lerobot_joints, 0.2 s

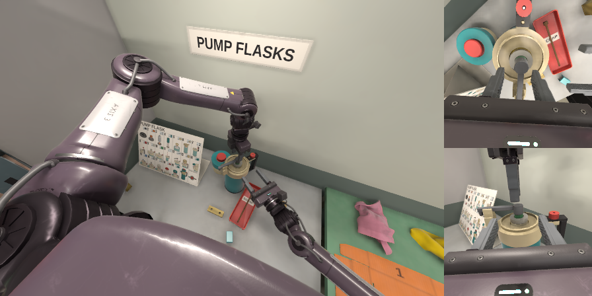R joints 19 39 -74 98 20 13 -145, 466 41 273, 60 80 -1, 80 -60 1, 66. L joints 101 25 -118 86 -67 11 -70, 530 133 297, 0 0 -100, -64 -77 0, 44. Torso joints 881. Camera 127 30 847, 58 26 -77, 40 -92 0
{"right_j1.pos": 19.3, "right_j2.pos": 39.4, "right_j3.pos": -73.7, "right_j4.pos": 97.9, "right_j5.pos": 20.2, "right_j6.pos": 12.9, "right_j7.pos": -144.8, "right_grip.pos": 60, "left_j1.pos": 100.5, "left_j2.pos": 25.1, "left_j3.pos": -117.6, "left_j4.pos": 85.5, "left_j5.pos": -67.3, "left_j6.pos": 11.0, "left_j7.pos": -69.6, "left_grip.pos": 40, "t1.pos": 881.0}

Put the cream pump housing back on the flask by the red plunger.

{"right_j1.pos": 19.3, "right_j2.pos": 39.3, "right_j3.pos": -73.7, "right_j4.pos": 97.9, "right_j5.pos": 20.1, "right_j6.pos": 12.9, "right_j7.pos": -144.8, "right_grip.pos": 60, "left_j1.pos": 103.7, "left_j2.pos": 28.6, "left_j3.pos": -119.9, "left_j4.pos": 85.1, "left_j5.pos": -68.4, "left_j6.pos": 14.7, "left_j7.pos": -82.2, "left_grip.pos": 73, "t1.pos": 880.9}
